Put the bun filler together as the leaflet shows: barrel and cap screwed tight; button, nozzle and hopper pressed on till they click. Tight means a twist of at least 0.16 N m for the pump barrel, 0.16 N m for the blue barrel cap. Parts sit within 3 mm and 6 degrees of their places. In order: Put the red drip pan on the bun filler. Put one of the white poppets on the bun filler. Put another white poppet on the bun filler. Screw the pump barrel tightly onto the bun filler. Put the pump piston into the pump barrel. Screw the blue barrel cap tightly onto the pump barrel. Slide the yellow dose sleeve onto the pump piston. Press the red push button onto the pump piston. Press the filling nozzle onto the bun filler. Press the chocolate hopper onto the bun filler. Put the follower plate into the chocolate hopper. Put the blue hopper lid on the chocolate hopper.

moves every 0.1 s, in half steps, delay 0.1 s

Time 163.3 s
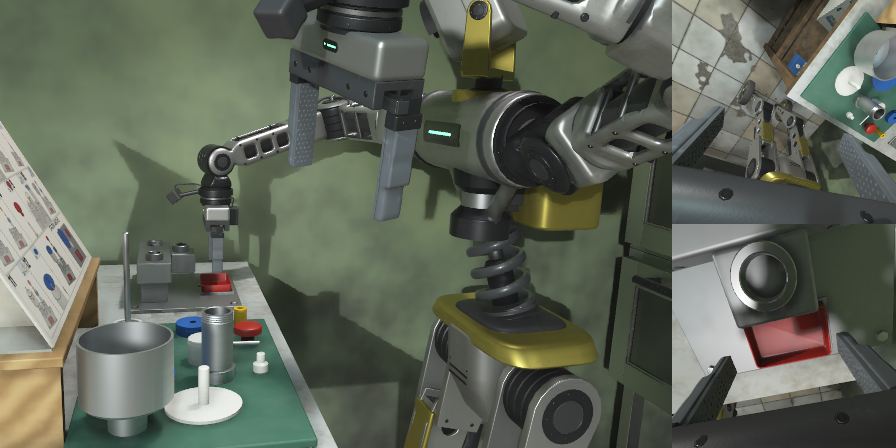C511 R443587585500600500476500597096e504513618 L502519387493597525442476578110e573492374

R489430429
R486444414502500499491
R484460406e445476461
R484472401500500500491
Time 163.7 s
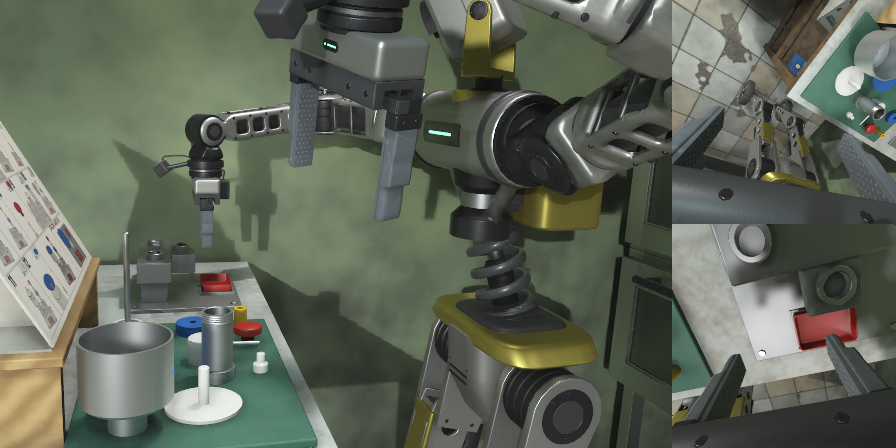C511 R440573569500600500476500597078e498510614 L502519387493597525442476578110e573492374

R482482400
R481490398500500500491
R483494397
R483494397498500501491e447486430
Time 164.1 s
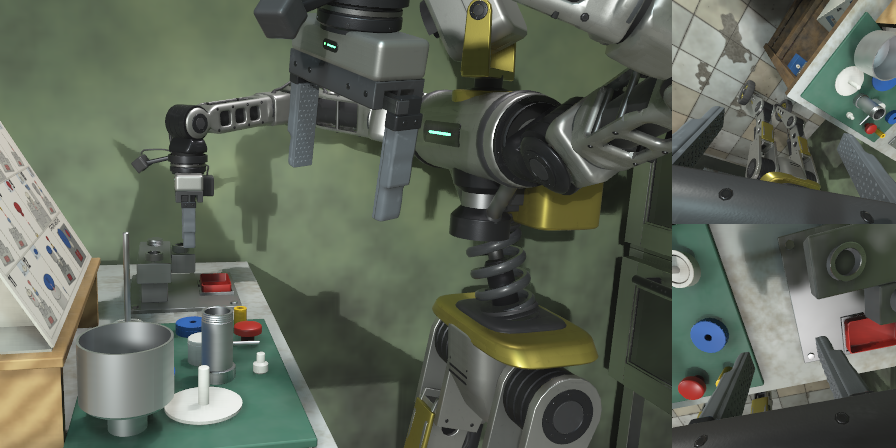C511 R436569546500600501476499597060e484506602 L502519387493597525442476578110e573491374

R483494397
R483494397498500501490
R483496397
R483498397500500500491
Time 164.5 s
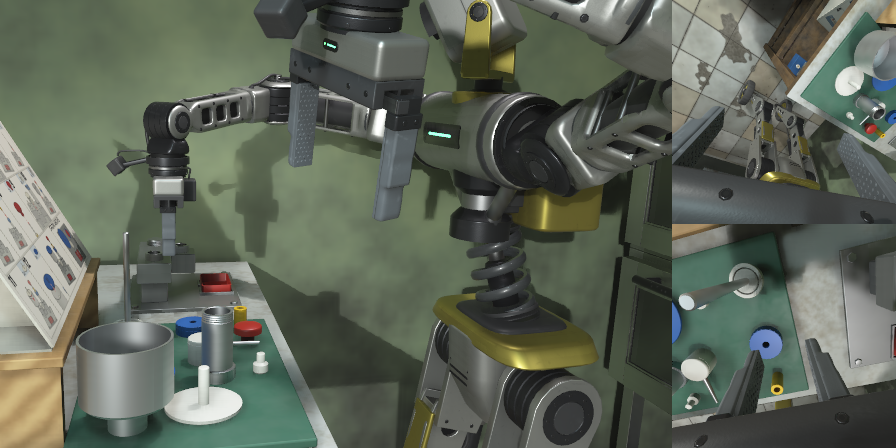C511 R433568523500600500477500597041e473504585 L502519387493597525442476578110e573492374

R483508397e470502406
R482520400498500501494e476506404
R485538413
R488558432
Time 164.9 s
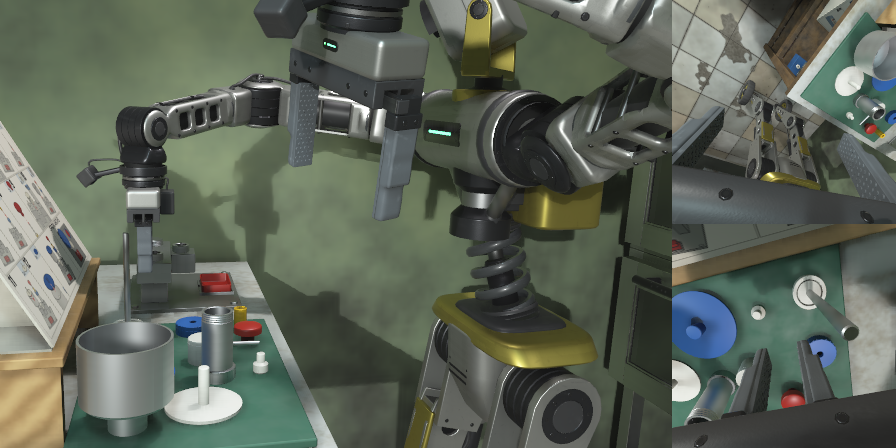C511 R429571501500600500477500597026e466505564 L502519387493597525442476578110e573491374

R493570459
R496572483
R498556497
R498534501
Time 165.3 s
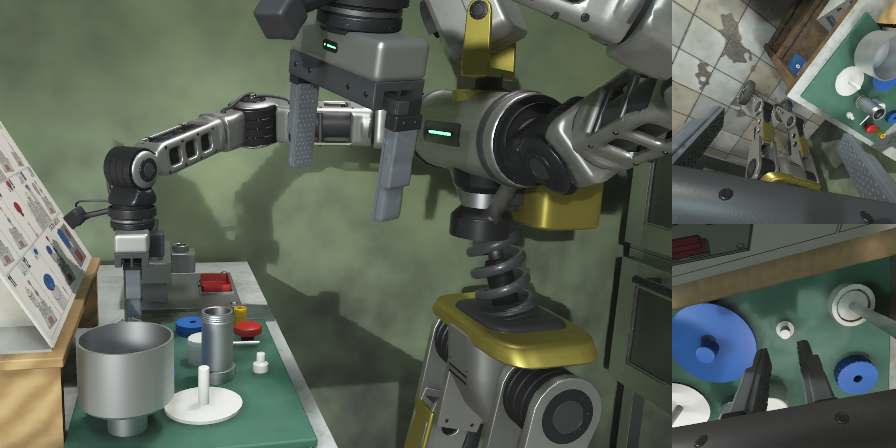C511 R428586493500600500477500597026e465513552 L502519387493597525442476578110e573491374

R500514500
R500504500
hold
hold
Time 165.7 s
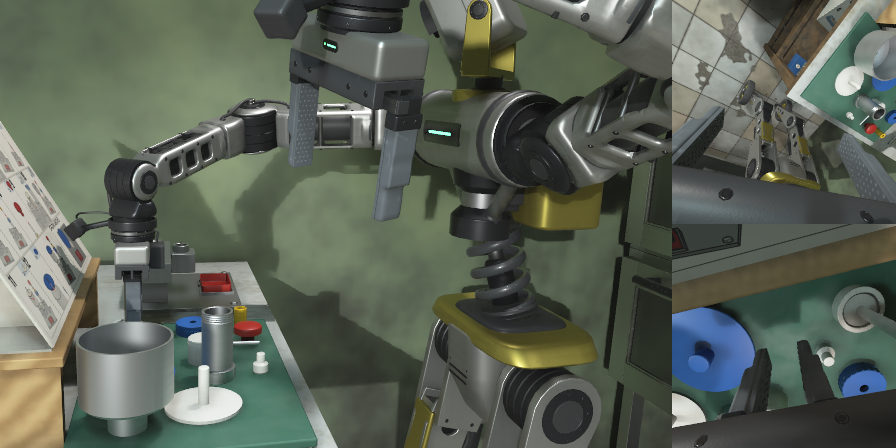C511 R428588493500600500477500597026e465516552 L502519387493597525442476578110e573491374

R500490503
R500476503
R502456503500504500500
R505442507500510500500e500462514 Le500500500
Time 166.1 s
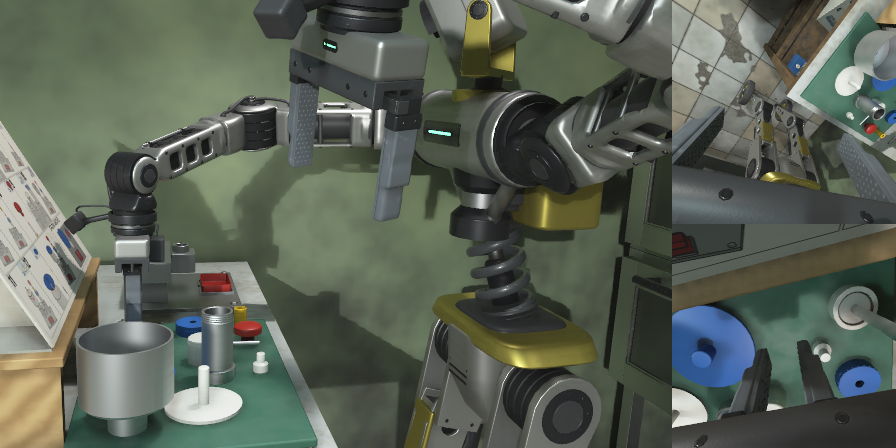C511 R428586493500600500477500597026e465515553 L502519387493597525442476578110e573491374

R507444517500520500500
R510460525502528499500
R513482528500532497500
R513498528499534498500
